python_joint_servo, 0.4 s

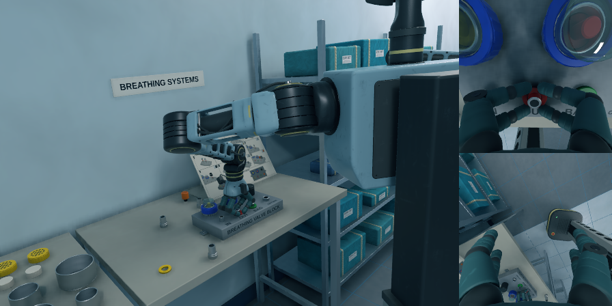R joints 102 61 -89 112 -80 99 45, 434 -242 295, 0 0 -100, -99 -13 0, 112, tips 19 -66 131, 19 66 131, -19 66 131, -19 -66 131. L joints 73 64 -101 99 -102 66 -18, 443 324 35, 0 0 -100, 56 -83 0, 6, tips 19 10 111, 19 -12 111, -19 -15 111, -19 12 111. Torso joints 783. Base. Camera -569 444 525, 96 -11 -25, -13 -99 -9
right.servo_j([1.784, 1.061, -1.550, 1.958, -1.397, 1.721, 0.782])
right.gripper.move(0.112)
right.move_thumb(0.019, -0.066, 0.131)
right.move_index(0.019, 0.066, 0.131)
right.move_middle(-0.019, 0.066, 0.131)
right.move_ring(-0.019, -0.066, 0.131)
left.servo_j([1.283, 1.122, -1.759, 1.728, -1.781, 1.153, -0.318])
left.gripper.move(0.006)
left.move_thumb(0.019, 0.010, 0.111)
left.move_index(0.019, -0.012, 0.111)
left.move_middle(-0.019, -0.015, 0.111)
left.move_ring(-0.019, 0.012, 0.111)
torso.move(0.783)
base.move(0.000, 0.000, 0.000)

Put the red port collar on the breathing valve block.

left.servo_j([1.282, 1.122, -1.760, 1.727, -1.782, 1.151, -0.318])
left.gripper.move(0.017)
left.move_thumb(0.019, 0.020, 0.109)
left.move_index(0.019, -0.019, 0.109)
left.move_middle(-0.019, -0.020, 0.109)
left.move_ring(-0.019, 0.020, 0.109)
